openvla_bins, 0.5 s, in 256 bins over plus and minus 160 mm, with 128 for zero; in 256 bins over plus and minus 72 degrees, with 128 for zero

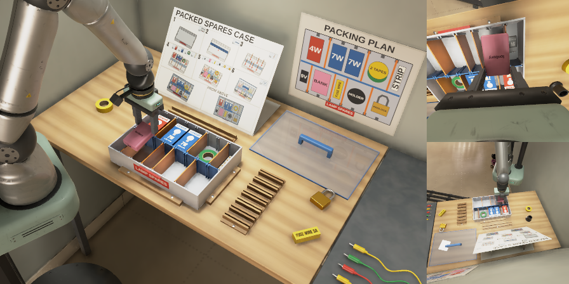R -196 -51 1335, -1 71 70, -78 -44 44, 55. Base. Camera 1016, 1 -72 -70

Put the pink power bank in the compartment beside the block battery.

130 138 126 128 123 124 105 128 128 128
